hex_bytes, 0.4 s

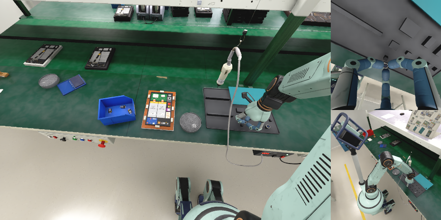R 390 595 299, 0 100 0, 100 0 -9, 12, tips 0 -14 132, 12 7 132, -12 7 132. Base. Head 5 58. Camera 636, 0 85 53, 100 0 0

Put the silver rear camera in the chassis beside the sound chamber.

6DA8005768007FE6BEFFF800800800800800800800800800800800800800800
